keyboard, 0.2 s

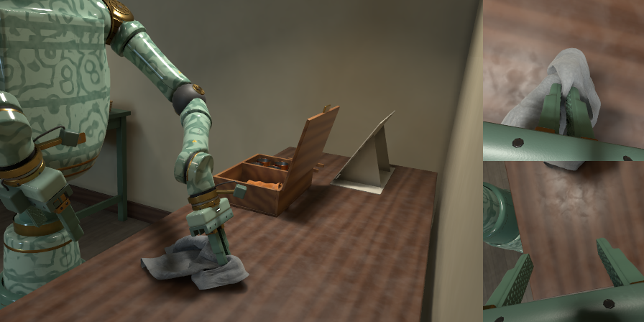R -292 318 643, 18 90 40, 89 2 -45, 78. L -8 461 824, 37 91 -20, -45 -1 -89, 9. Base. Camera 516, 2 28 96, 100 -7 0

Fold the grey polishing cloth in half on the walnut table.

L> d16 f14 s8 k1 l1 x4
